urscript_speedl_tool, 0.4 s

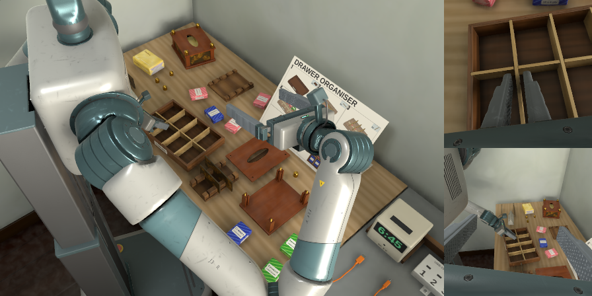R 82 624 631, -50 34 79, 86 14 49, 128. L -226 1171 1062, 43 78 45, 72 0 -70, 18. Base. Camera 1205, 0 78 63, 100 0 0

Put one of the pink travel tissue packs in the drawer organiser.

speedl(in_tool([0.000, 0.001, 0.000, 0.00, 0.00, 0.00]), a=5) # right
rq_move(0) # right
speedl(in_tool([0.032, 0.004, -0.035, -0.01, -0.02, -0.01]), a=5) # left
rq_move(203) # left
set_base([0.000, 0.000, 0.000])
